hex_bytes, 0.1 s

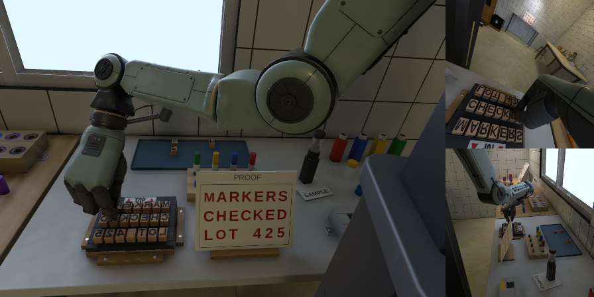R -191 406 383, 0 100 1, -20 1 -98, 0, tips 17 51 148, 23 63 151, 8 53 79, -13 50 70. Base. Camera 470, 4 54 84, 100 -8 0

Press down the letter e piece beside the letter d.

8028067FA800800800FFF8008008007FA81D8138008067EF7FF80A7EE800800800
